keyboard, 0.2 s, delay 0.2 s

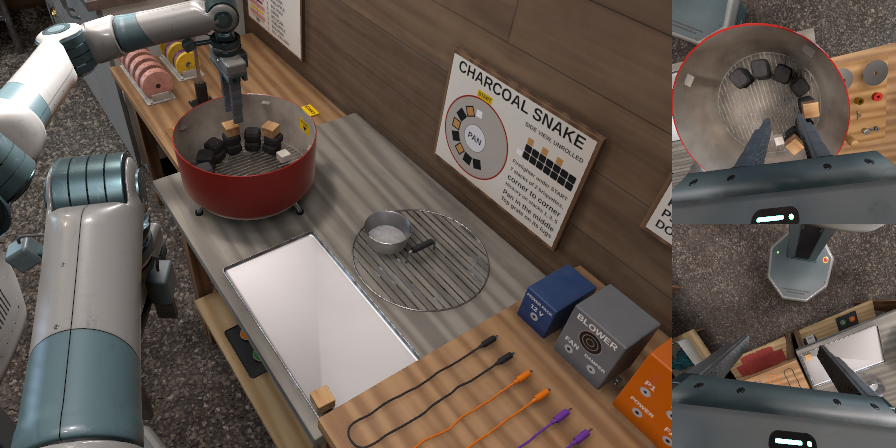R -200 592 372, 0 100 0, -1 0 100, 128. L -234 791 1209, 0 100 1, -48 -1 88, 48. Base. Camera 1034, 2 70 72, 100 -3 0

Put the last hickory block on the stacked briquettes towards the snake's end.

L> d17 r2 s46 e6
